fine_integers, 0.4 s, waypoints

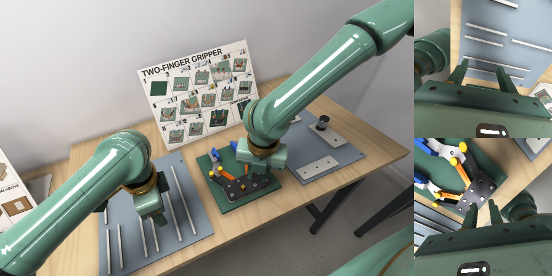R 401 -21 83, 1 0 -100, -64 -77 -1, 25. L 421 248 100, 0 0 -100, 100 -1 0, 64. Base. Camera 161 178 556, 67 -20 -72, -39 -92 -10
40144,-2135,8312,-29513,10601,-111,2541,42132,24786,10038,-22282,-22122,-75,6412,0,0,0

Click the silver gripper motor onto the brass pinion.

42835,-10743,10415,-30314,8124,-72,4178,42146,24745,10039,-22276,-22124,-82,6412,-1,19,1
